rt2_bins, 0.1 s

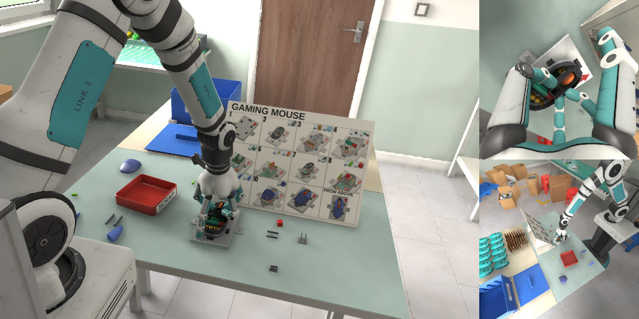R 526 -159 43, 16 -3 -99, -1 -100 3, 21, tips 0 -18 133, 89 -29 145, 10 15 132, -10 15 132, -89 -29 145. Base. Camera -242 -345 659, 85 16 -50, 22 -97 7

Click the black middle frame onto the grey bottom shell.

0 128 129 127 128 128 128 246 128 128 128 128 128 128 129 128 129 127 128 128 128 128 128 128 128 128
